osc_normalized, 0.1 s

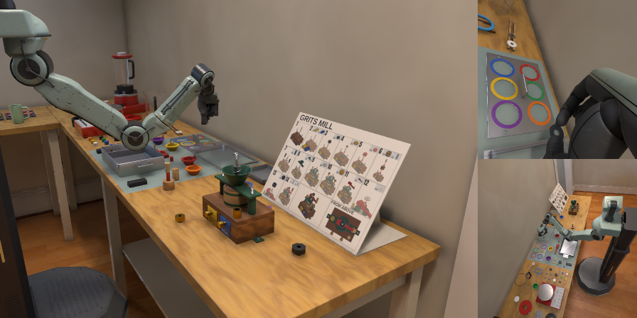R 704 -61 910, 4 4 -100, 64 77 5, 8, tips 23 36 128, 24 73 131, 8 54 75, -13 51 67. Base. Camera -83 -1531 1327, 51 79 -33, 84 -54 0

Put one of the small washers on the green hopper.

[-0.027, -0.144, 0.022, 0.004, -0.003, -0.077, 1.00, 0.000, 0.000, 0.000, 0.000, 0.000, 0.000, 0.000, 0.000, 0.000, 0.000, 0.000, 0.000, 0.000, 0.000, 0.000]
